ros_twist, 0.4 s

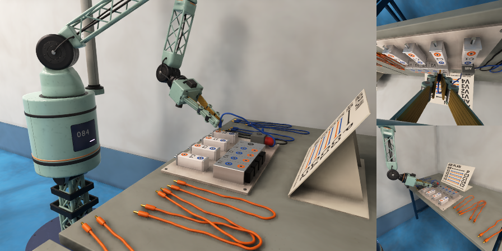R 661 213 923, 84 -26 -48, 29 96 0, 11. Base. Camera 1077 -735 1208, -48 83 -29, 87 50 0

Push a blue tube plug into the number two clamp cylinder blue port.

twist: {linear: {x: 0.034, y: -0.010, z: -0.036}, angular: {x: 0.01, y: -0.01, z: -0.04}}
gripper: {position: 0.000}
cmd_vel: {linear: {x: 0.000, y: 0.000}, angular: {z: 0.000}}
